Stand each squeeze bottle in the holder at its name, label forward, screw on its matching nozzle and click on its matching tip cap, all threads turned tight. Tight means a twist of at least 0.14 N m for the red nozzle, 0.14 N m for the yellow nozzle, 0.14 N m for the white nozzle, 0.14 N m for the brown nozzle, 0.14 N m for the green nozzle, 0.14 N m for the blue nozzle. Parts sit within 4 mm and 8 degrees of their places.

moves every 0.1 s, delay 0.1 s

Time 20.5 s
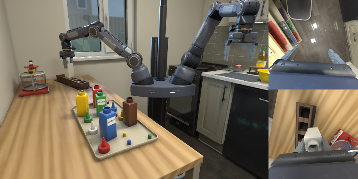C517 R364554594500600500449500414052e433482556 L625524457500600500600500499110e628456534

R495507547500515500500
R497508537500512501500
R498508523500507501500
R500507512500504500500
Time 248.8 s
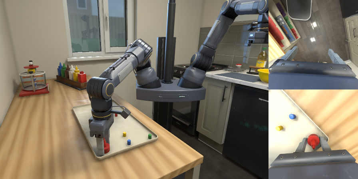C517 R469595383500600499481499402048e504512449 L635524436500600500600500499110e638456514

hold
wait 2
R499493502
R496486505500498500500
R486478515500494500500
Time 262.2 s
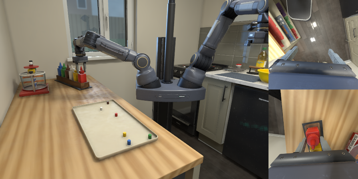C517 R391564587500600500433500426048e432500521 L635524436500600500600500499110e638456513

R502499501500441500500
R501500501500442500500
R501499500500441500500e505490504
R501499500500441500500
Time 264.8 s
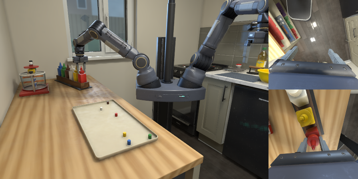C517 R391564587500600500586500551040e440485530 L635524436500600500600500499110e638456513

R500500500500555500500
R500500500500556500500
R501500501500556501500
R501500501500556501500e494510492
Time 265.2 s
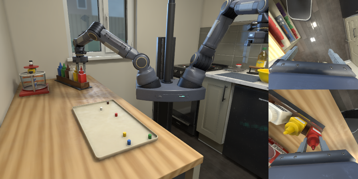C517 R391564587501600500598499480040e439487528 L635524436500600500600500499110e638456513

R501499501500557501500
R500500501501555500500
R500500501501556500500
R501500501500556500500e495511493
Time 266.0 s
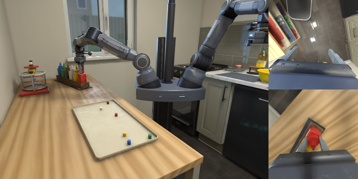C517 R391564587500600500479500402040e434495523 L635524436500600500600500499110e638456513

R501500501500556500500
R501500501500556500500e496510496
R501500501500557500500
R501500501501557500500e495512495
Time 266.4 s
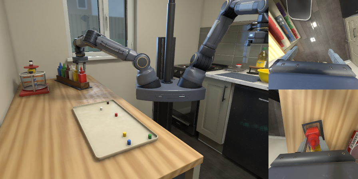C517 R391565587500600499416500446040e433499522 L635524436500600500600500499110e638456513

R501500501500556500500
R501500501500556500500
R501500501500556500500e496510498
R501500501500556500500
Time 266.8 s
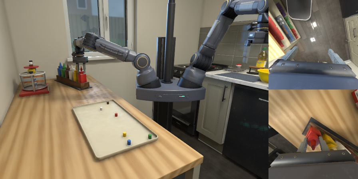C517 R391565587500600499403500522040e431502520 L635524436500600500600500499110e638456513

R501500501500556500500e496511498
R501500501500556499500
R501500500500556499500e497510498
R501500500500557500500
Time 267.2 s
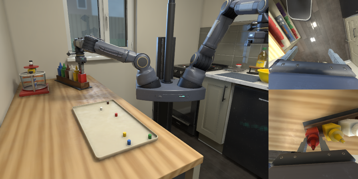C517 R391565587500600499447500585040e430506519 L635524436500600500600500499110e638456513

R502500500500557500500e498509497
R501500501500549500500
R501500501500536500500
R501499501500525500500
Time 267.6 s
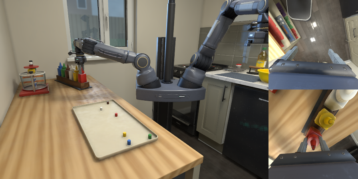C517 R391565587500600500514500599040e429510519 L635524436500600500600500499110e638456513

R501499500500520500500
R501499500500519500500e498505500
R501499500500520500500
R501500501500520500500
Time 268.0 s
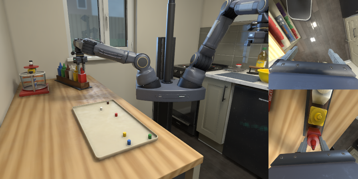C517 R391565587500600500551500586040e429511518 L635524436500600500600500499110e638456513

R501500501500520500500
R501499501499517500500
R501499501499512501500
R501499500500508501500
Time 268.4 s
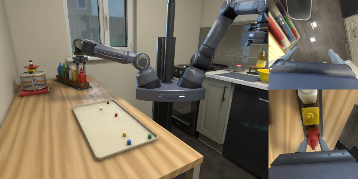C517 R391565587500600500572500570040e428512518 L635524436500600500600500499110e638456513

R501499500500497500500
hold
hold
R501499501
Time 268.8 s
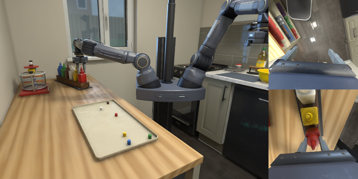C517 R391565587500600500572500569040e428511518 L635524436500600500600500499110e638456513

hold
R501499501500500500514
hold
hold
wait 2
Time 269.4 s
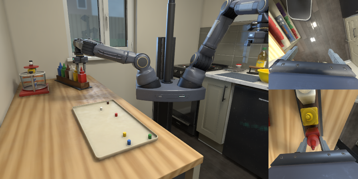C517 R391565587500600500572500569050e428511519 L635524436500600500600500499110e638456513

hold
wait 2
R501493500
R501484500
R501471501
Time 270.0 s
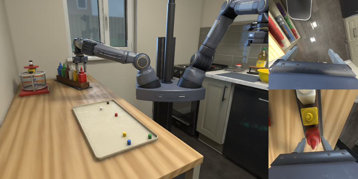C517 R391564587500600500572500569054e429511519 L635524436500600500600500499110e638456513

R501462500500499501500e504485505
R501464495500495500500
R500474487499489500500
R499486474499479500500
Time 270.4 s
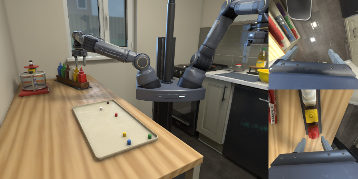C517 R391551586500600500571500571054e430505520 L635524436500600500600500499110e638456513

R499495463500469500500
R499500450500458500500e515490460
R500502442500450500500e520489455
R502505438500445500500e525488454
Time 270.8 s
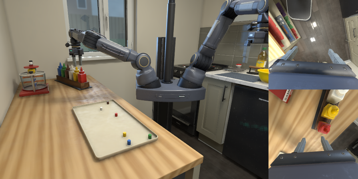C517 R389548569500600500528500596054e435500509 L635524436500600500600500499110e638456514

R504506437500443500500e528486458
R505507438500444500500e529486463
R505507438499443500500e531486467
R507508439499442500500e531487471
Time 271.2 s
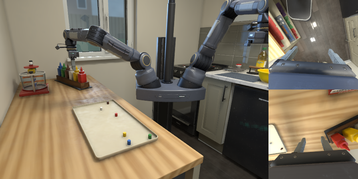C517 R390551542500600500450500587054e446494491 L635524436500600500600500499110e638456513

R509508442500443500500
R512508443500443500500
R514508445500444499500e532486482
R517508446500443499500e532487485
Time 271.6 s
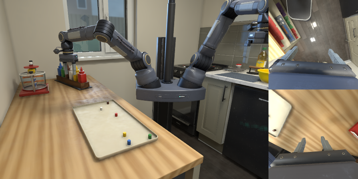C517 R393555518500600500403500524054e459488480 L635524436500600500600500499110e638456513

R519508447500442500500e532486487
R520507450499444500500e530485492
R520507451499444500500e528486495
R521508450500443500500e526488497
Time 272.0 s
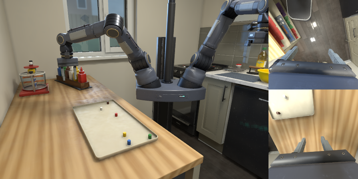C517 R400558496500600500416500446054e472483474 L635524436500600500600500499110e638456514

R522508450500443500500e524489499
R523508451500444500500e520490500
R522507453500446500500e516491501
R522507456500449500500e514492501
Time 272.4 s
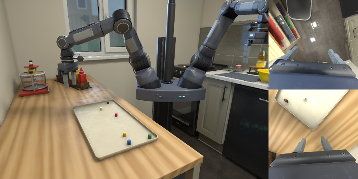C517 R409562475500600501480500402054e482478473 L635524436500600500600500499110e638456514

R523507460500455500500e513495500
R530507462500465500500e518496498
R539508459500474499500e524497495
R546509458499484500500e530500492
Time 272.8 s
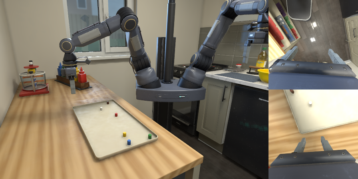C517 R419565458500600501538501407054e488475473 L635524436500600500600500499110e638456514

R551510457499491500500
R553509458
R553509459
R554510462e536509490
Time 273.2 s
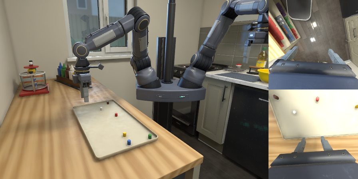C517 R440569439499600500548500412054e502476470 L635524436500600500600500499110e638456514

R556510464e537511491
R558509467e537510495
R561509469e537510497
R563508472e537511499
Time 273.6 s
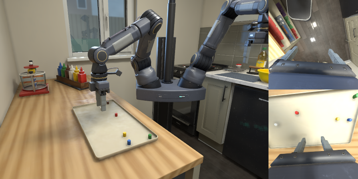C517 R463574424499600500548500412054e517479466 L635524436500600500600500499110e638456514

R563508474e536512501
R565509474e535513501
R562508476e532514501
R558507478e528515501
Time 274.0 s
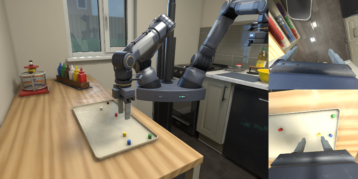C517 R489577412499600500548501412054e532484467 L635524436500600500600500499110e638456514

R554508480e525517500
R543508484
R534508487
R520509492
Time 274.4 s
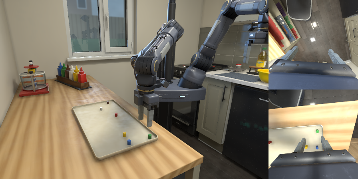C517 R509581404499600500548500412054e543490467 L636524436500600500600500499110e638456514

R509509497
R501506500
R500502501
hold
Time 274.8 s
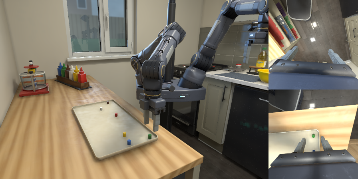C517 R513584402500600500548500412054e545493466 L636524436500600500600500499110e638456514

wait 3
R498499501
R497499502
hold
R499499501
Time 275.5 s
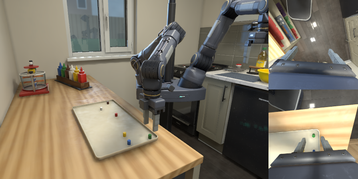C517 R513584402500600500548500412054e545493466 L636524436500600500600500499110e638456514

hold
R500499501500500500467
hold
hold
hold
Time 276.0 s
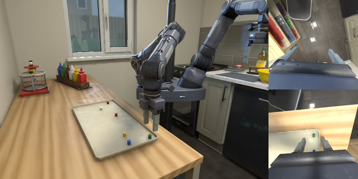C517 R513584402500600500548500412054e545492466 L636524436500600500600500499110e638456514

hold
hold
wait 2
R499500501500499500500
R499500501500493500500
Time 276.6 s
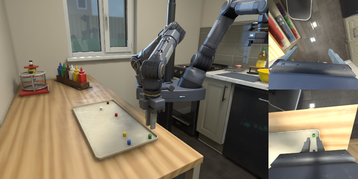C517 R513584402500600500548500412021e545492466 L636524436500600500600500499110e638456514

R499501500500484499500
R499503500500470499500e493498497
R499506500500457500500
R499507501500449500500
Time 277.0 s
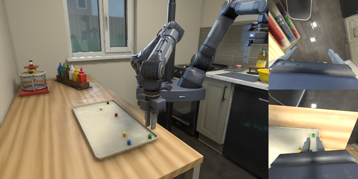C517 R513584402500600500567500426021e543492466 L636524436500600500600500499110e638456514

R499508500500443500500
R499510500500442500500e484497495
R499512500500445500500e486500495
R499513500500454500500e487501494
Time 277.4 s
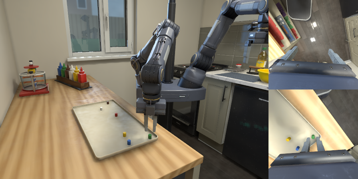C517 R513588402500600500600500493021e537489464 L635524436500600500600500499110e638456514

R499513500500463500500e489502494
R499512501500477500500e493504495
R500511501500487500500e497505496
Re499503497
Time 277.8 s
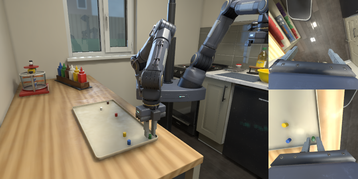C517 R513594401500600500590500545021e533490462 L635524436500600500600500499110e638456514

R499501501
hold
hold
R500499501499500500479
hold
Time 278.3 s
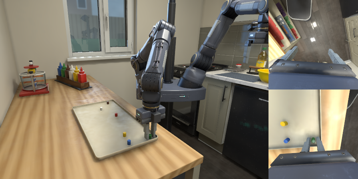C517 R513595401500600501588500548021e532490462 L636524436500600500600500499110e638456514

hold
R499500501
hold
hold
hold
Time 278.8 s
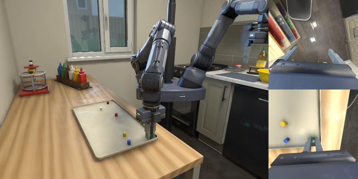C517 R513595401500600500588501548013e532490462 L636524436500600500600500499110e638456514

hold
R498493501
R494486503
R481478507500502499500
R465476513500504499500
R449478518500505500500e476482507
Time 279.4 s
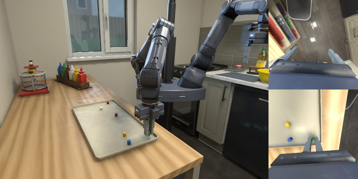C517 R510591402500600500588500548013e530487464 L636524436500600500600500499110e638456514

R440483521500506500500e474486505
R435486523500507500500
R435487523500507500500
R435488524501506501500
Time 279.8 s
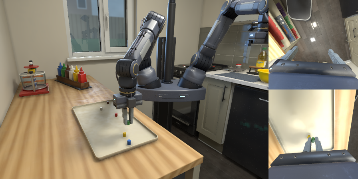C517 R487583411500600499592500540013e519479467 L635524436500600500600500499110e638456514

R434488525501507500500e467494504
R436488528500507500500e468494505
R439487531500507500500e469494507
R441486534500507501500e469494509
